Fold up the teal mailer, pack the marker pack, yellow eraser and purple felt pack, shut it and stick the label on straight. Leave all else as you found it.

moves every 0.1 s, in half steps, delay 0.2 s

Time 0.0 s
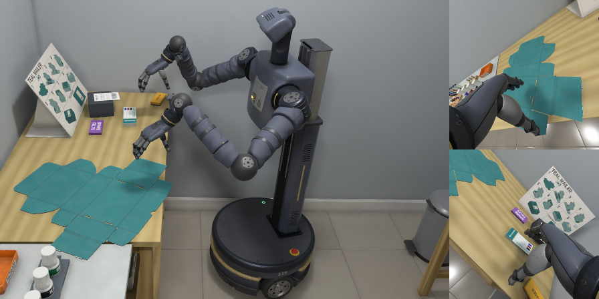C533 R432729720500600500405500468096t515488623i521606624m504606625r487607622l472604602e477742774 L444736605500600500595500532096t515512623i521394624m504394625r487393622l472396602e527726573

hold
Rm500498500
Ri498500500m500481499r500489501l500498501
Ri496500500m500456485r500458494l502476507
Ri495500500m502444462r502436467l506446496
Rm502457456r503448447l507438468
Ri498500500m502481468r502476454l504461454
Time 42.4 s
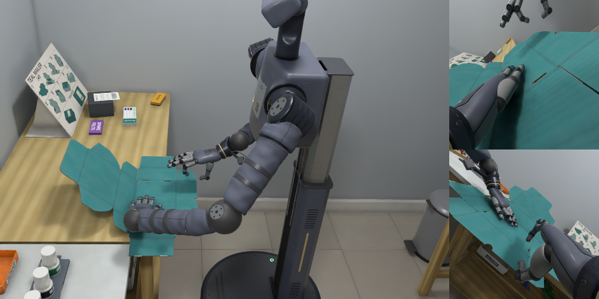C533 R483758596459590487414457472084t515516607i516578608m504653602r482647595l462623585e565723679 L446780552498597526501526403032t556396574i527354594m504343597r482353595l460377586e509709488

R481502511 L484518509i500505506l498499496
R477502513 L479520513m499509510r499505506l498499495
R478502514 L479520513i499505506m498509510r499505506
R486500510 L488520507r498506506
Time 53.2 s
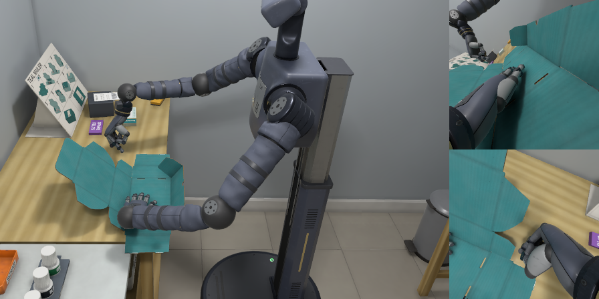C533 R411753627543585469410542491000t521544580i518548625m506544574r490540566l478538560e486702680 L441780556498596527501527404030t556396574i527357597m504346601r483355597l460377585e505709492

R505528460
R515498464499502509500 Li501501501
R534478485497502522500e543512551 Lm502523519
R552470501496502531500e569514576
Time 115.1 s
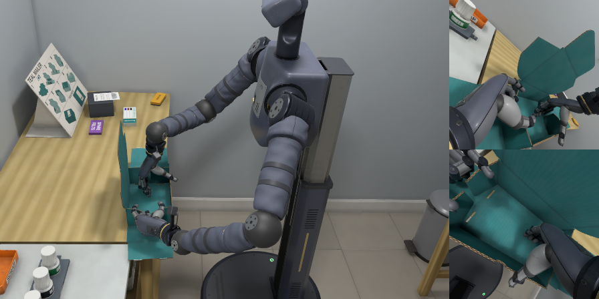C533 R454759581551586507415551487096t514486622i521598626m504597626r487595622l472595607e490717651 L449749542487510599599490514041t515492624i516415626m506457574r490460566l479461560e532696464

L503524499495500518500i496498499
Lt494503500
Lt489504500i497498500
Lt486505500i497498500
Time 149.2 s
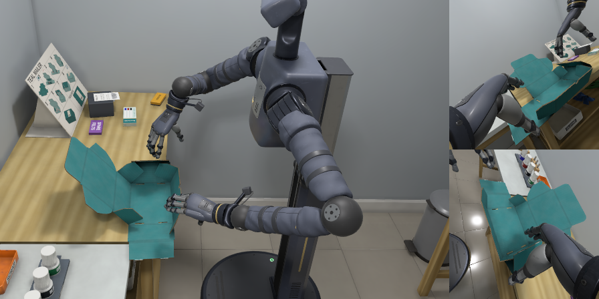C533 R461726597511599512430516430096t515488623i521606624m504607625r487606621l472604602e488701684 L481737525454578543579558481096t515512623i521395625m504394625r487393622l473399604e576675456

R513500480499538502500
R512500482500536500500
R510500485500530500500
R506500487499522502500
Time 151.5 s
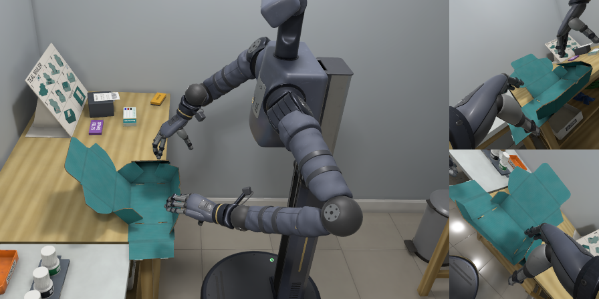C533 R466727591515599505407515467096t515488623i521606624m504607625r487606621l472604602e487709670 L481737525454578543579558481096t515512623i521395625m504394625r487393622l473399604e576675456

R492564473507522471500
R490578476507522471500
R491590484505514479500
R494592494502506487500
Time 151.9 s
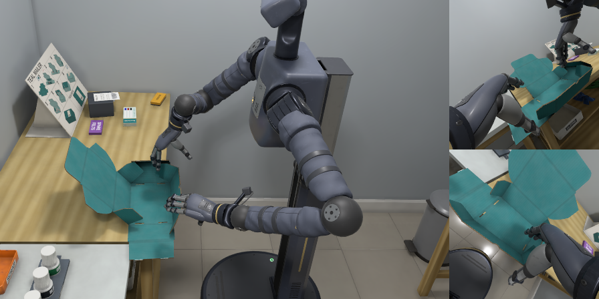C533 R465737586533594506408533481096t515488623i521606624m504607625r487606621l472604602e488713662 L481737525454578543579558481096t515512623i521395625m504394625r487393622l473399604e576675456

R496576499500502493500
R497554501
R497538501500500500500
R497530501
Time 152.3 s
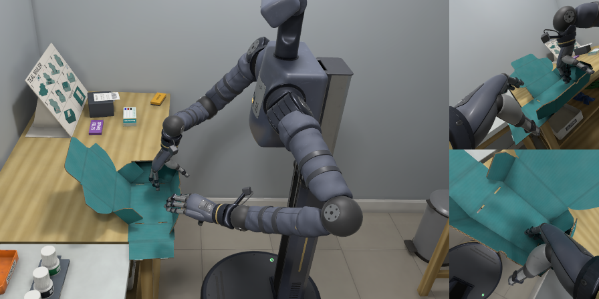C533 R464755584545589506412546488096t515488623i521606624m504607625r487606621l472604602e492717659 L481737525454578543579558481096t515512623i521395625m504394625r487393622l473399604e576675456

R502518501
R506516502
Rm501506500
Rm501507500
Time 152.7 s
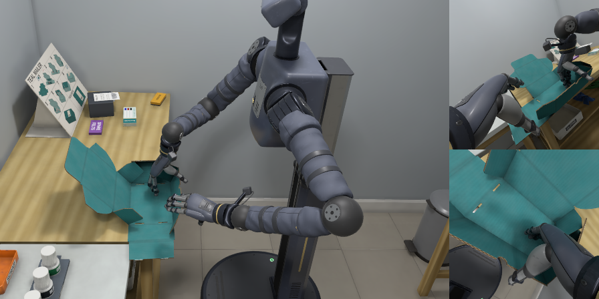C533 R463760584543590506411544488096t515488623i521606624m503602625r487606621l472604602e493718659 L481737525454578543579558481096t515512623i521395625m504394625r487393622l473399604e576675456

Rm501508500
Rm501509500
Rm501510500
Rm501511500
Rt501506502m501512500
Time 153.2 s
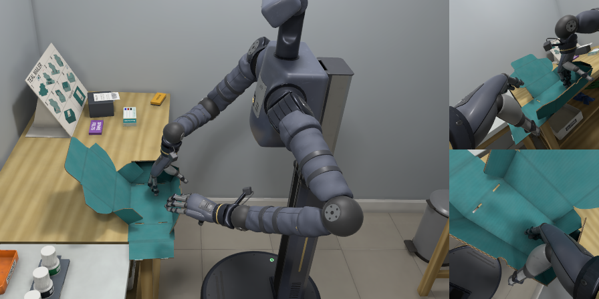C533 R463760584542590506410543488096t515487623i521606624m504602625r487606621l472604602e493718659 L481737525454578543579558481096t515512623i521395625m504394625r487393622l473399604e576675456

Rt503518503
Rt504532504
R503514502t505533503
Rt504533499
Rt504532494
Rt504530492
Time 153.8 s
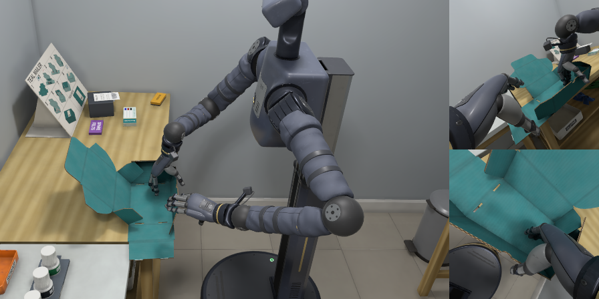C533 R463760584542590506410543488079t518511627i521606624m504603626r487606621l472604602e493718659 L482737525454578543579558481096t515512623i521395625m504394625r487393622l473399604e576675456

Rt504526490
Rt502513493
Rt497481503
Rt495472505
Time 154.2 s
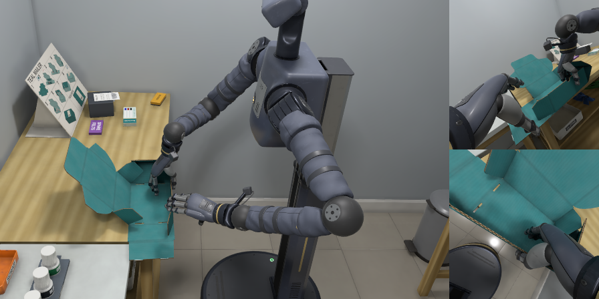C533 R464760584542590506410543488049t522540622i521606624m504604626r487606621l472604602e493718659 L482737525454578543579558481096t515512623i521395625m504394625r487393622l473399604e576675456

Rt494468505
Rt494473501
Rt497490500
Rt501511499
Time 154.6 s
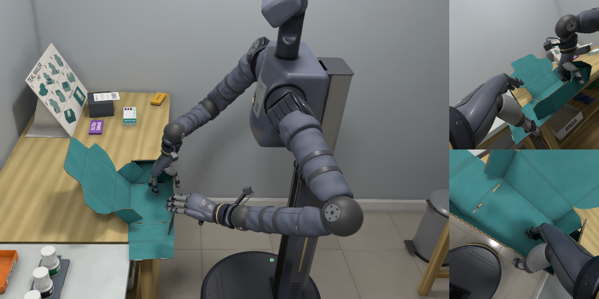C533 R463760584542591506410542488072t518517626i521606624m504602626r487606621l472604602e493718659 L481737525454578543579558481096t515512623i521395625m504394625r487393622l473399604e576675456

Rt503518500
Rt504524499 Lt511493502i500494498m500498500
Rt505526497 Lt542467499i502482491m500490498r500495498l498496498
Rt505525495 Lt559437484i504468480m500475494r499485493l496495497
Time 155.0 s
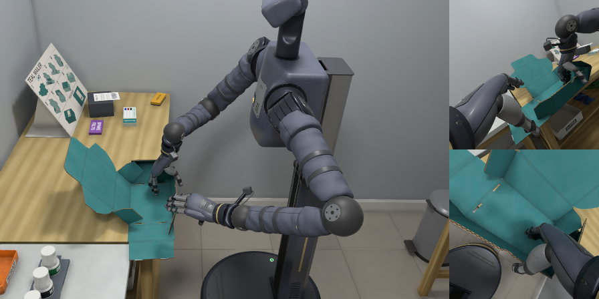C533 R463760584542590506410543488075t517514626i521606624m504602626r487606621l472604602e493718659 L482737525454578543579558481096t515512623i521395625m504394625r487393622l473399604e576675456

Rt504521494 Lt546414463i505470478m500461483r497475486l491485489
Rt502509497 Lt503413452i504476479m500465480r496469479l490484487
Rt500498499 Lt481440465i502487486m500483488l491483485
Rt498489500 Lt485475484i501496496m500492492r498492493l495492492
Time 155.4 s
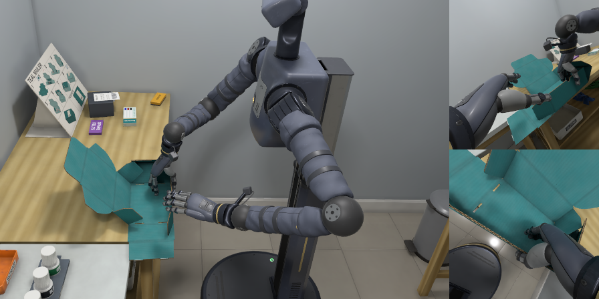C533 R463760584542590506410543488050t521539623i521606624m504603626r487606621l472604602e493718659 L482737525454578543579558481073t576456610i524368609m504369619r486379616l469395602e576675456

Rt498489500 Lt492495499i498504504m500501500
Rt497488500 Lt497511509i492532522m499532518r500517512l500502502
Rt497488500 Lt489524512i491565528m500584512r503561517l504532516
Rt497492500 Lt478537508i494576519m502597478r506593488l512570505
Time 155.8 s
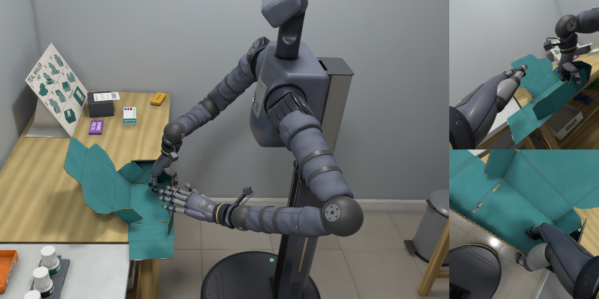C533 R463760584542591506410542488058t520532623i521606624m504602626r487606621l472604602e493718659 L481737525454578543579558481031t561400577i526360601m504349605r483359601l461380589e576675456

Rt498500501 Lt467545496i498560504m503571451r507580456l515576474
Rt500510501 Lt474534493i499531497m503528457r504541450l511549457
Rt500509502 Lt484520494m501506481l506515465
Rt500508502 Lt495505497i500504499l503500486
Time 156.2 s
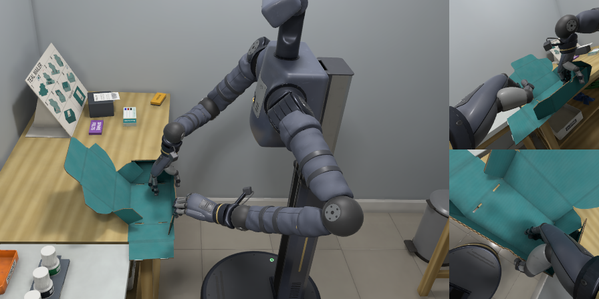C533 R463760584542591506410542488068t517521623i521606624m504602626r487606621l472604602e493718659 L482737525454578543579558481000t538434588i517436628m505450594r489451596l471447596e576675456

Rt501509501 Lt497503498i501504499r500500497l501499495
Rt502510500 Li501504499m500500499r500500498
Li501504499
Rt501500499
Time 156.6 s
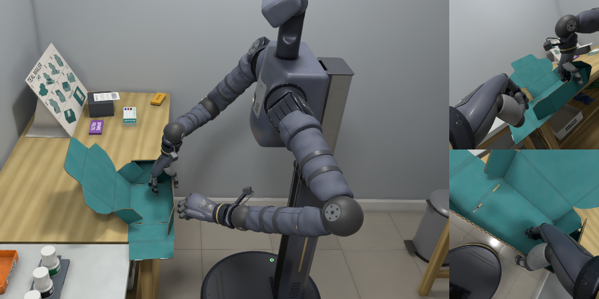C533 R463760584542590506410543488060t517530626i521606624m504603626r487606621l472604602e493718659 L482737525454578543579558481000t523453581i517449625m506456575r490460568l477461561e576675456

Rt500488500 Li500501500
hold
Rt500488500 L491514506498502496500
Rt499488499 L482530512496506492500
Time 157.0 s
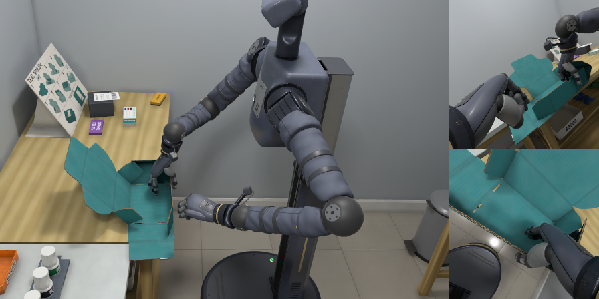C533 R463760584542591506410543488057t519532625i521606624m504603626r487606621l472604602e493718659 L482737525454578543579558481000t521455580i518452625m506456574r490460566l478461560e576675456

L476542518495508489500e497560522
Rt499498499 L473548525496510488500e473554515
Rt501509499 L471550529496512488500e434528494
Rt502515500 L461544522496510488500e409506482
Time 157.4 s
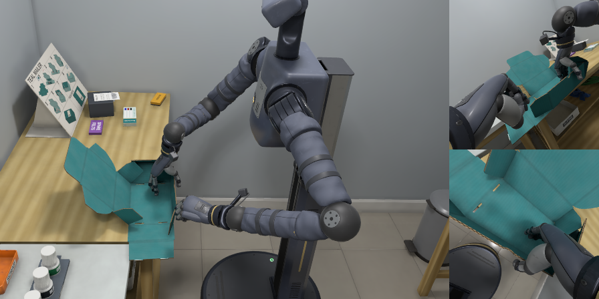C533 R463760584542591506410542488072t518517625i521606624m504602626r487606621l472604602e493718659 L479743527459581542581554477000t521455580i517452625m506456574r490460566l478461560e576683459

Rt503519499 L448540513498506489500e408504486
Rt503518499 L445526514501504488500e412500491
Rt502518497 L454512515502504487500e413484489
Rt501511498 L461502512501502484500e417470487
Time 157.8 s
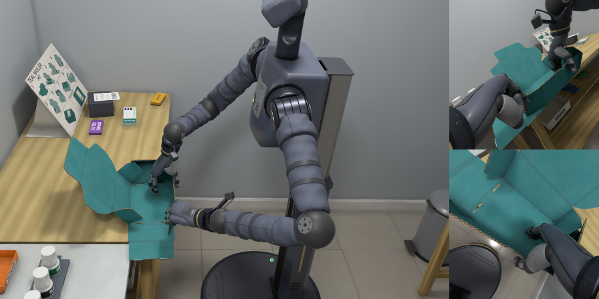C533 R463760584542590506410543488062t519528624i521606624m504603626r487606621l472604602e493718659 L471753532469585543584546470000t521455580i517452625m506456574r490460566l478461560e560688457

Rt500501500 L462500510502502482500e421468492
L462502513505504479500
Rt498487501 L464502521506504477500
L468500526507504476500
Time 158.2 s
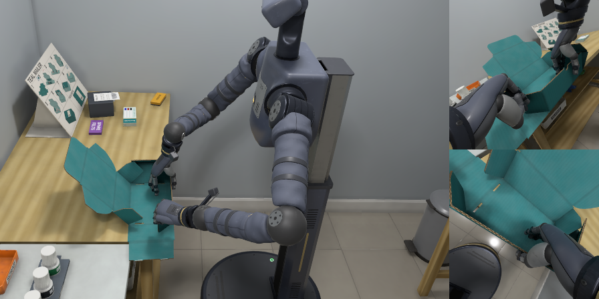C533 R463760584542591506410542488050t521539623i521606624m504603626r487606621l472604602e493718659 L463754535479587545588537469000t521456580i517453624m506456574r490460566l478461560e542684455

Rt498489500 L473500540509506472500
Rt499495500 L479502553510506468500
Rt500500501 L493502560508504467500
Rt500503501 L509502562508502467500i499498501
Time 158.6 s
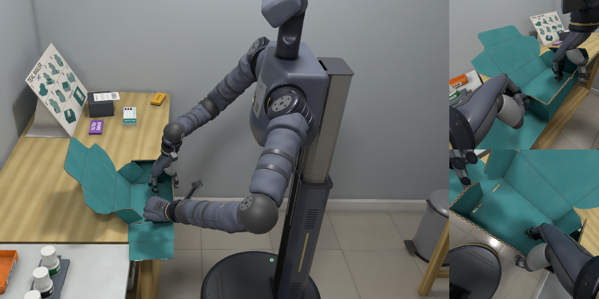C533 R463760584542591506410543488062t519527624i521606624m504602626r487606621l472604602e493718659 L458754542497586551592523467000t521456580i518453624m506456574r490460566l478461560e524677457

Rt501507499 L518502548509502472500
Rt501511498 L518500531508502481500
L508492510505500489500
Rt500507498 L493478496503500495500i500501500
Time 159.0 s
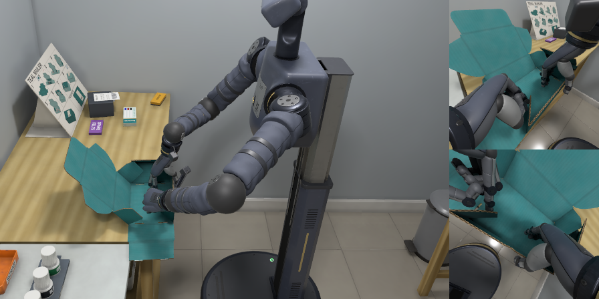C533 R463760584542591506410543488062t519527625i521606624m504602626r487606621l472604602e493718659 L459754554517581557594504466000t521456580i517452625m506456574r490460566l478461560e506669464

L477462480506498499500i500501500
L468452469509496497500
L462452460514490493500i500501500e532488478
L459458453519482489500i500501500e547508474
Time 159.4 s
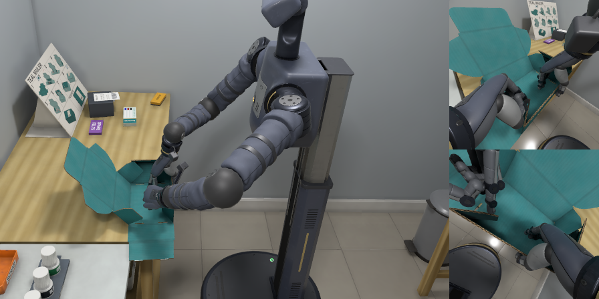C533 R463760584542590506410543488054t519535623i521606624m504603626r487606621l472604602e493718659 L459749554521577560594500467000t521456580i517451625m506456574r490460566l478461560e506665463

L460468449523478487500e557526473
L460470451523476487500e552532480
L462472453523476487500e546530485
L463474455522476488500e538526490
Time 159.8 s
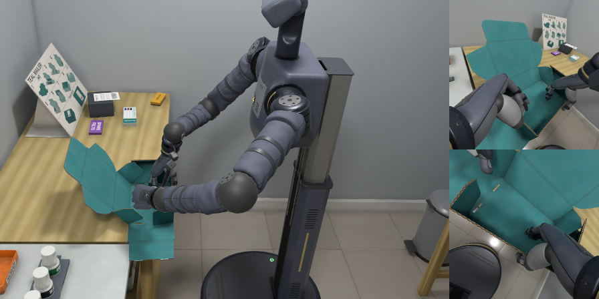C533 R463760584542591506410543488054t519535623i521606624m504603626r487606621l472604602e493718659 L451739545518567572597498478000t521456580i517452625m506456574r490460566l478461560e514666458

L467478463521480490500e532522492
L476484474514486493500e522518496
L484492484508490496500
L492498494504496498500
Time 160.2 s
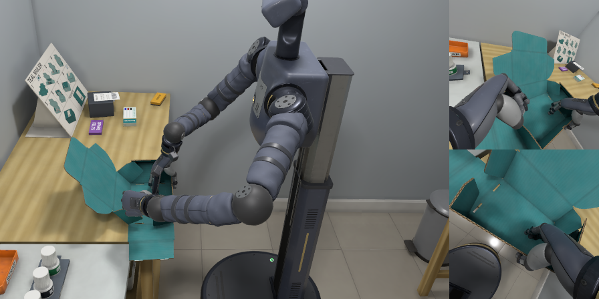C533 R463760584542591506410543488054t519535623i521606624m504603626r487606621l472604602e493718659 L444733536510553584599492493000t521456580i517452625m506456574r490460566l478461560e523671456

hold
hold
hold
hold
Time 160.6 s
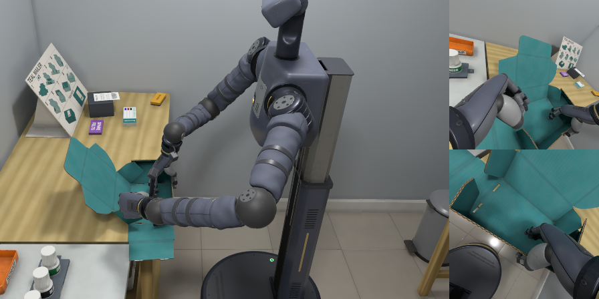C533 R463760584542591506410543488054t519535623i521606624m504603626r487606621l472604602e493718659 L442732534508550586599490497000t521456580i517452625m506456574r490460566l478461560e524672455

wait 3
L496502499
hold
L496504499
hold
L496502499
hold
Lt500500503i500496501
L497502501t499502518i498481504
Lt496520538i497460503
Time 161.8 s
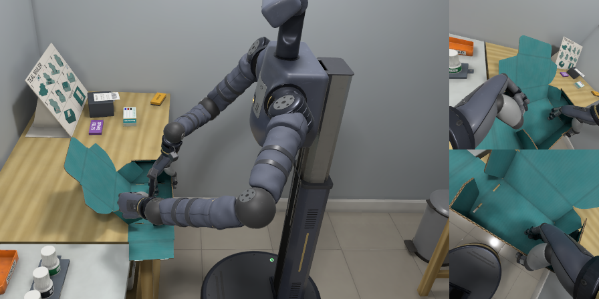C533 R463760584542591506410543488054t519535623i521606624m504603626r487606621l472604602e493718659 L442732534508550586599490497000t521456580i517452625m506456574r490460566l478461560e524673456

Lt494548540i498456500l501500500
Lt495553525i500461496
Lt498535507i501477495
Lt500516498
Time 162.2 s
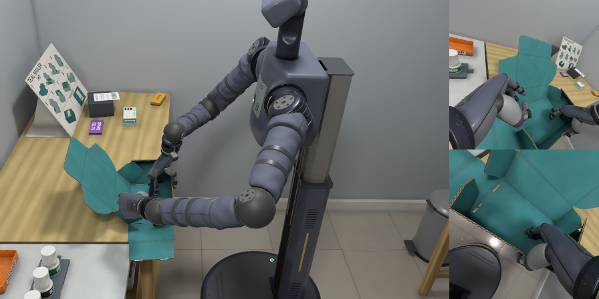C533 R463760584542591506410543488054t519535623i521606624m504603626r487606621l472604602e493718659 L442732534508550586599490497020t518472617i515417628m506456574r490460566l478461560e524673456

Lt500507498
hold
hold
Lt500501500
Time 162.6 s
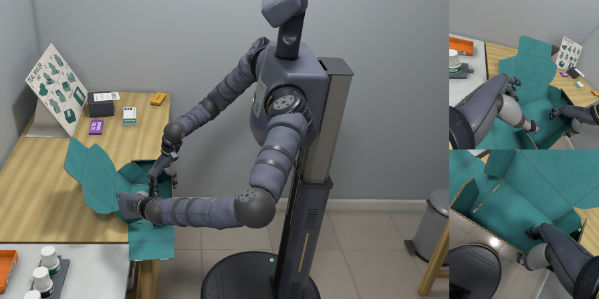C533 R463760584542591506410543488054t519535623i521606624m504603626r487606621l472604602e493718659 L442732534508550586599490497069t516510624i515395624m506456574r490460566l478461560e524673456

hold
hold
hold
hold
hold
